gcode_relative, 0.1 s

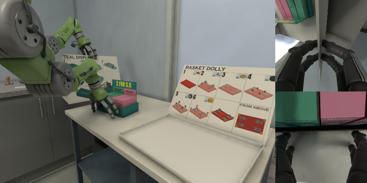R 467 125 24, 33 6 -94, 17 -99 0, 126, tips 18 -75 146, 18 75 146, -18 75 146, -18 -75 146. L 572 432 300, 32 -34 -88, -5 93 -37, 0, tips 19 6 145, 18 -7 146, -18 -7 146, -18 5 146. Base. Camera 51 -587 320, 66 72 -23, 73 -68 -1

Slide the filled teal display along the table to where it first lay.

T1 G91 G1 X11.9 Y2.9 Z0.0 A0.0 B-0.2 C-2.0 S126.1
